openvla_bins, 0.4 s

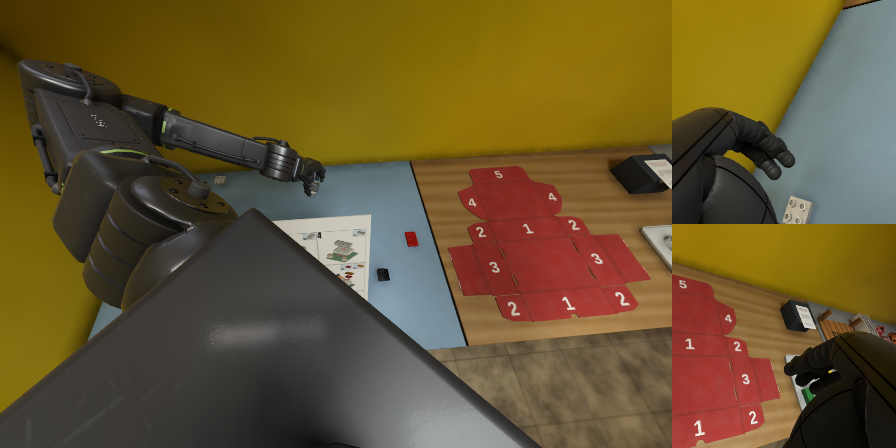R 519 83 216, 0 48 88, 65 -67 37, 81, tips 13 -10 103, 18 89 104, 3 90 105, -11 90 102, -24 88 86. L -63 -111 675, 1 49 87, -44 78 -44, 47, tips 13 -9 104, 20 -69 105, 5 -69 105, -9 -33 56, -18 -33 50. Base. Head 40 61. Camera 1492, 0 -48 -88

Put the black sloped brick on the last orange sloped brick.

128 128 128 128 128 128 255 128 128 128 128 128 128 128 128 128 128 128 128 128 128 128 198 154 125 129 181 227 152 128 128 128 128 128 128 128 128 128 128 128 128 128 128 128 128 128 128 128 128
